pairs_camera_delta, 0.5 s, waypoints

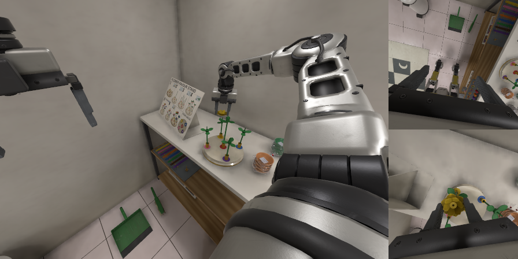R 144 -89 671, 4 74 68, 96 15 -22, 47. L -247 5 221, 0 82 57, 71 -41 58, 110. Base. Head -45 35. Camera 501, 0 -82 -57

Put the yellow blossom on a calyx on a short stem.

R: position x=+8 y=+10 z=+8 rotation rx=+0.0 ry=+0.1 rz=-0.2 grip=-10 | L: position x=+0 y=+0 z=+0 | base forward=+0 left=+0 turn_left=+0.0
